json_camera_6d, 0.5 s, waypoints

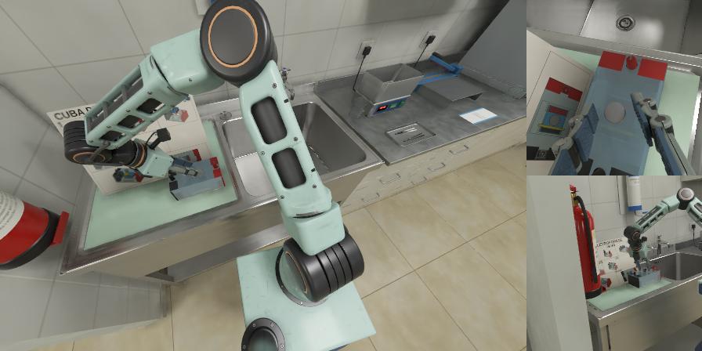R -248 -25 608, 35 14 93, 77 52 -37, 48. Base. Camera 582, 0 -58 -81
{"arm": {"position": [-0.248, -0.025, 0.608], "rotation": [0.529, -0.845, -0.076, 0.773, 0.516, -0.370], "gripper": 0.048}, "base": [0.000, 0.000, 0.000]}

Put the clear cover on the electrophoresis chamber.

{"arm": {"position": [-0.248, -0.033, 0.597], "rotation": [0.530, -0.845, -0.076, 0.772, 0.518, -0.368], "gripper": 0.048}, "base": [0.000, 0.000, 0.000]}
